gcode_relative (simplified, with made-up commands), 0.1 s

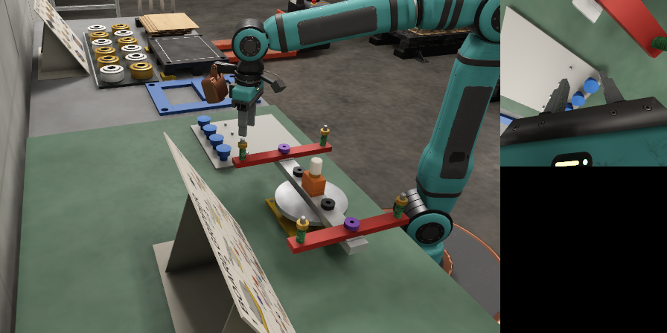R 551 -203 112, 0 0 -100, 66 75 0, 52. Base. Camera 942 716 632, -34 -77 -54, -92 38 4

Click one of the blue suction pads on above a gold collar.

G91 G1 X11.0 Y-7.5 Z-8.5 A0.1 B0.3 C-1.7 S52.5
